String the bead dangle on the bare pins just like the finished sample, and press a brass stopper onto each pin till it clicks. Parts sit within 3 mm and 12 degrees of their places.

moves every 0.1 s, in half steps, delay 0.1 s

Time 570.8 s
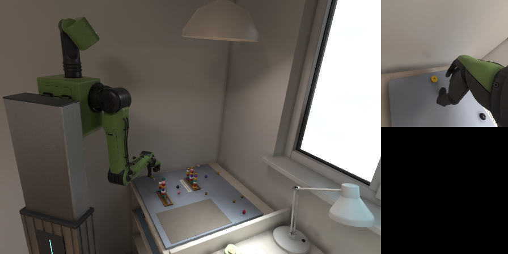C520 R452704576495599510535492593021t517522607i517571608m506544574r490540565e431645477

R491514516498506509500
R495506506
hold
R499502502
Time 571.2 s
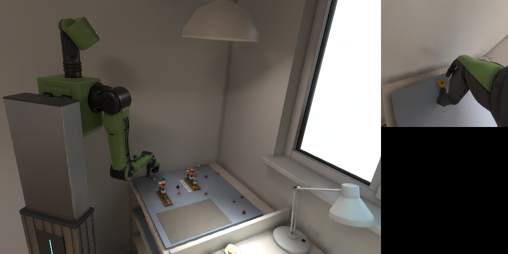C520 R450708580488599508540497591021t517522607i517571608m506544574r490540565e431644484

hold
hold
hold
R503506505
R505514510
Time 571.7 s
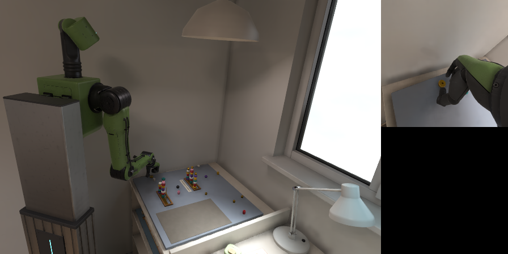C520 R449709581488599508540497592021t517522607i517571608m506544574r490540565e431644484

R507522514
R505526512
R503526508
R503522503
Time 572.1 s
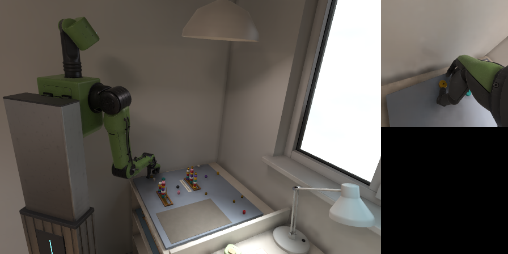C520 R450713583488599508540497592021t517522607i517571608m506544574r490540565e432644488

R502514501
R500508500
hold
hold
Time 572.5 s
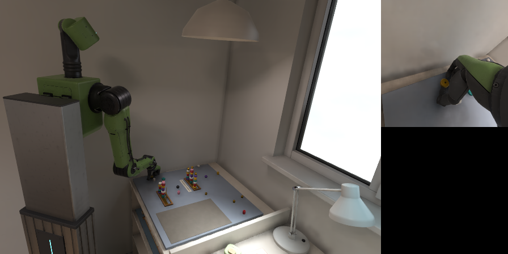C520 R451716584489599508540497591021t517522607i517571608m506544574r490540565e433643490

Rt500504500i500496500
Rt500505500i500495500
Ri500495500
Ri501495500
Ri501495500
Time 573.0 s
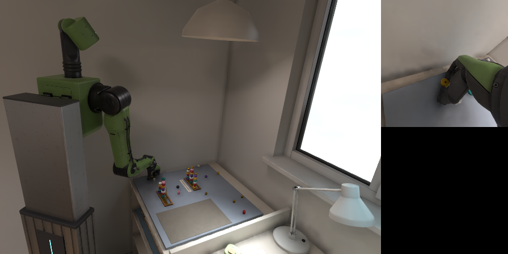C520 R451716583488599508540497591015t517525606i517567608m506544574r490540565e433643490

Rt501503500i501495500
Rt500504500i500495500
Rt500502500i500499500
Rt500502499i500498498m500500499
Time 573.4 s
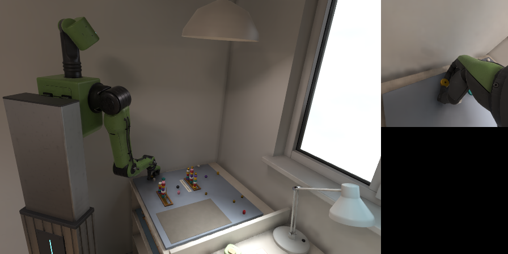C520 R451716583488599508540497591011t517527607i518562608m506544574r490540565e433643490

Ri500497498m500500497r500500497
R500498500t501503499i501495498
R500482500t500503499m500500497
R503464497500502500500m500500497r500500497
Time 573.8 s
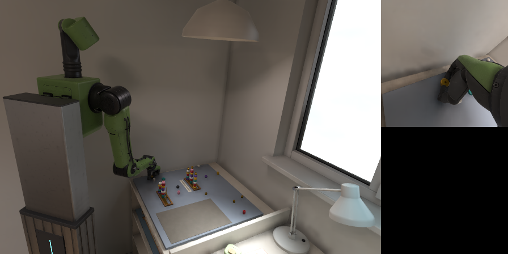C520 R451716583488599508540497591010t517528606i518562608m506544572r490540563e433643490

R509446484504504501500m500500497
R517436465508508499500
R527434441511512499500m500500497r500501498
R535436427511514499500
